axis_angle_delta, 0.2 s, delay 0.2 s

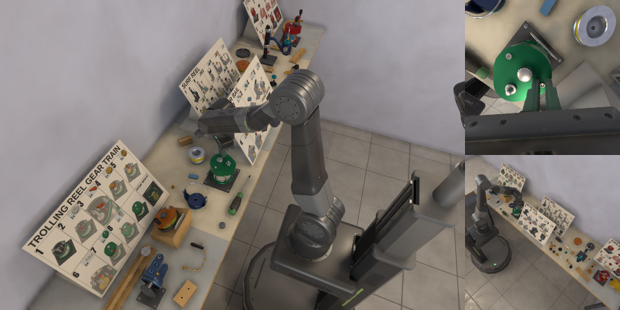R 473 -161 916, 0 0 -100, 75 -66 0, 8. Base. Camera 150 523 1822, 24 -59 -77, -92 -38 0

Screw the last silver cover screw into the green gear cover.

position: 0.0 0.0 0.0; rotation: 0.02 0.00 1.00 2.1; gripper: 2.3
base: 0.0 0.0 0.0
